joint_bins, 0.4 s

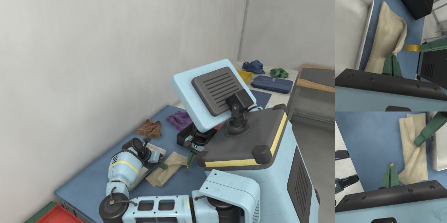R joints 150 21 -106 139 89 -58 28, 319 -17 74, 18 24 -95, 98 -1 18, 1. L joints 109 34 -81 99 121 -77 -20, 426 44 43, -45 -51 -73, -85 0 52, 2. Torso joints 362. Base. Camera -28 707 821, 47 -72 -50, -84 -54 -1

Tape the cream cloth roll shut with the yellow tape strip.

125 136 138 111 166 123 95 1 133 135 129 148 116 137 137 0 128 128 128 128
